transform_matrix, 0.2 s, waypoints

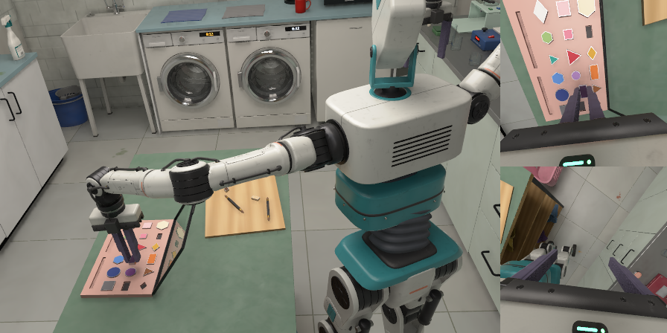R 315 -307 392, 0 0 -100, 0 -100 0, 128. L 219 715 59, -6 -6 -100, -43 -90 9, 17. Base. Camera -816 691 963, 79 -27 -55, -37 -92 -8
right matrix: 1.000 0.000 0.000 0.315 0.000 -1.000 0.001 -0.307 0.000 -0.001 -1.000 0.392; gripper: 0.128
left matrix: 0.902 -0.427 -0.063 0.219 -0.431 -0.900 -0.065 0.715 -0.029 0.086 -0.996 0.059; gripper: 0.017
base: 0.000 0.000 0.000

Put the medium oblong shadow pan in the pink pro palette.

right matrix: 1.000 0.000 0.000 0.315 0.000 -1.000 0.000 -0.307 0.000 0.000 -1.000 0.392
left matrix: 0.903 -0.420 -0.087 0.182 -0.426 -0.902 -0.065 0.740 -0.051 0.095 -0.994 0.048; gripper: 0.000
